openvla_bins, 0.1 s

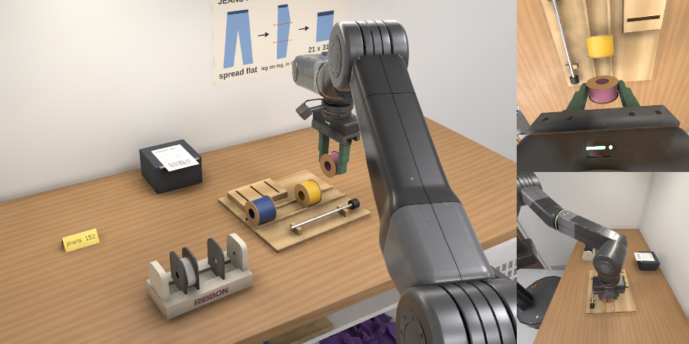R 169 -21 1350, -1 87 49, -56 -41 72, 55. Camera 737, 1 -87 -49

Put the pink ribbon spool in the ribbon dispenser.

119 122 114 128 128 128 104
